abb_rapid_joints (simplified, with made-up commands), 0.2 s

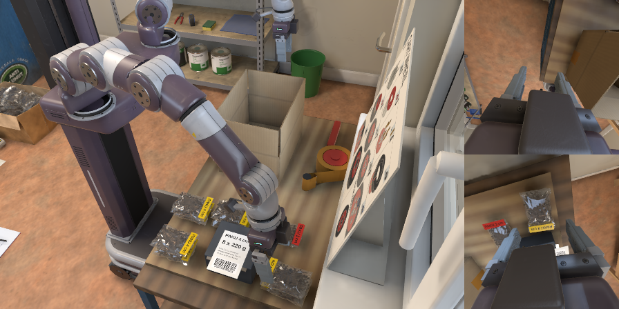R joints 18 67 7 54 1 41 -15, 624 -367 131, 20 -5 -98, -6 -100 4, 94. L joints 22 19 31 90 3 36 -24, 444 339 232, 7 0 -100, 0 -100 0, 60. Torso joints 751. Base. Camera 743 -815 896, -30 66 -69, 93 36 -6
T_ROB_R: MoveAbsJ [17.8,66.7,7.2,53.6,0.9,40.6,-15.1], v10, fine, tool0;
T_ROB_R: g_MoveTo 94.0;
T_ROB_L: MoveAbsJ [22.2,18.8,31.2,89.8,2.7,36.5,-24.3], v10, fine, tool0;
T_ROB_L: g_MoveTo 59.5;
Set_torso [750.8];
Set_base [0.0,0.0,0.0];

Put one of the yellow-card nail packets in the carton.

T_ROB_R: MoveAbsJ [17.6,68.5,6.6,51.8,0.7,41.0,-14.8], v40, fine, tool0;
T_ROB_L: MoveAbsJ [22.2,18.8,31.1,89.8,2.6,36.6,-24.2], v10, fine, tool0;
Set_base [0.1,0.0,0.0];
